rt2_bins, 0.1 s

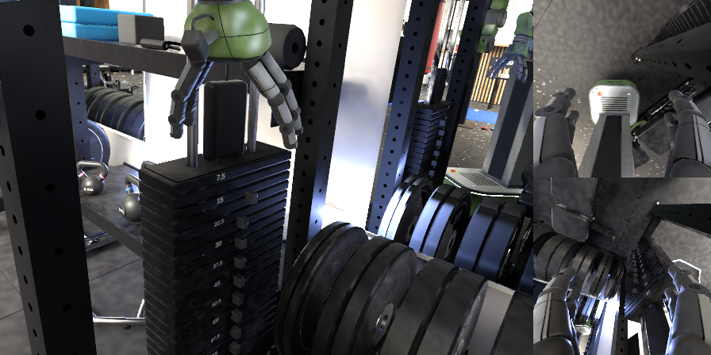R 413 -495 929, 22 -13 -97, 33 94 -6, 126, tips 18 -74 147, 18 74 147, -18 74 147, -18 -74 147. L 383 -63 852, 0 0 -100, 0 -100 0, 126, tips 18 74 147, 18 -74 147, -18 -74 147, -18 74 147. Camera -66 -488 1045, 93 -10 -36, -8 -99 7

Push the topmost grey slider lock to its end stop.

0 144 117 130 126 122 119 0 128 128 128 128 128 128 128 128 128 128 128 128 128 128 128 128 128 128 0 128 128 128 128 128 128 128 128 128 128 128 128
